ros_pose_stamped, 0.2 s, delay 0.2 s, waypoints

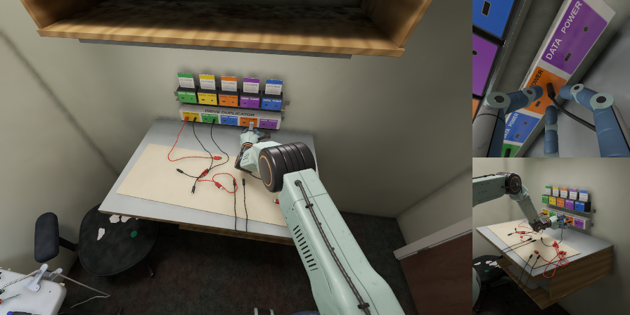R 783 247 907, 99 -2 -14, -14 0 -99, 26, tips 0 -21 147, 18 11 147, -18 10 147. Base. Head 8 50. Camera 46 221 1554, 64 9 -77, 14 -99 0
pose: {position: {x: 0.7827, y: 0.2475, z: 0.9074}, orientation: {x: -0.530, y: 0.537, z: -0.469, w: 0.459}}
gripper: {position: 0.0264}
thumb: {thumb_x: 0.0000, thumb_y: -0.0214, thumb_z: 0.1469}
index: {index_x: 0.0185, index_y: 0.0109, index_z: 0.1467}
middle: {middle_x: -0.0180, middle_y: 0.0104, middle_z: 0.1467}
base: {forward: 0.0000, left: 0.0000, turn_left: 0.000}
head: {pan: 0.141, tilt: 0.871}

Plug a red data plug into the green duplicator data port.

pose: {position: {x: 0.7417, y: 0.2518, z: 0.9074}, orientation: {x: -0.536, y: 0.533, z: -0.467, w: 0.459}}
gripper: {position: 0.0270}
thumb: {thumb_x: 0.0000, thumb_y: -0.0216, thumb_z: 0.1470}
index: {index_x: 0.0190, index_y: 0.0108, index_z: 0.1471}
middle: {middle_x: -0.0182, middle_y: 0.0107, middle_z: 0.1468}
base: {forward: 0.0005, left: -0.0001, turn_left: 0.000}
